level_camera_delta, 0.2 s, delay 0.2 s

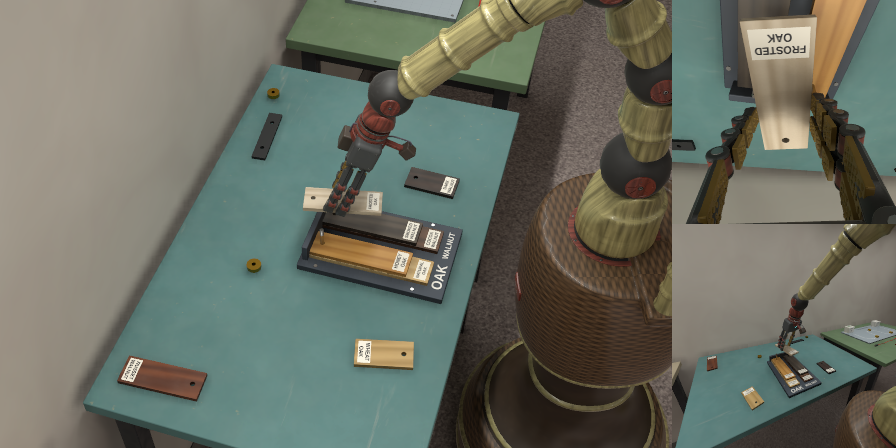R -8 1350 1246, -34 94 1, -8 -2 -100, 56. Base. Camera 1487, -1 76 65, 100 1 0

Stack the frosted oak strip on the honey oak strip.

R489520451498526500490 B500500500
